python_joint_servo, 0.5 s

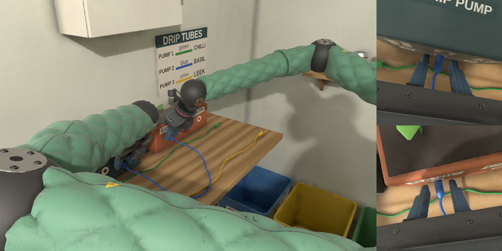R joints 105 32 -106 100 73 -68 -110, 888 -61 58, 48 3 -87, 5 -100 0, 34. L joints 112 39 -115 104 -106 63 72, 879 164 58, 51 1 -86, 3 -100 0, 34. Torso joints 513. Base. Camera 236 611 541, 58 -69 -43, -76 -65 0
right.servo_j([1.825, 0.560, -1.842, 1.740, 1.273, -1.190, -1.917])
right.gripper.move(0.034)
left.servo_j([1.950, 0.688, -2.010, 1.819, -1.858, 1.100, 1.260])
left.gripper.move(0.034)
torso.move(0.513)
base.move(0.000, 0.000, 0.000)

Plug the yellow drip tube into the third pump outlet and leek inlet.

right.servo_j([1.857, 0.580, -1.839, 1.786, 1.271, -1.263, -1.810])
left.servo_j([1.987, 0.688, -2.009, 1.860, -1.856, 1.180, 1.386])
